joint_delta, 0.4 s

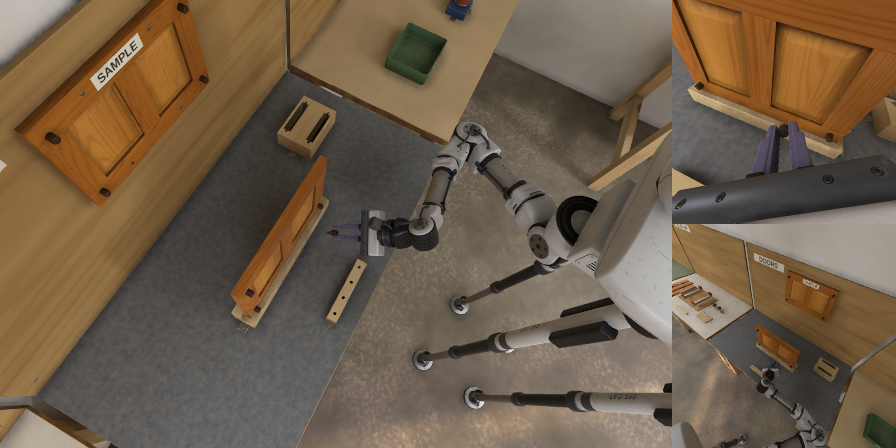R joints 32 77 -87 138 24 -85 52, 673 282 161, 77 40 -49, 59 -74 32, 14. Torso joints 652. Base. Camera 518 635 1143, 16 -35 -92, -78 -62 9

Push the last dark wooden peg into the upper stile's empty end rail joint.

R573497451512296581496486 B500500500
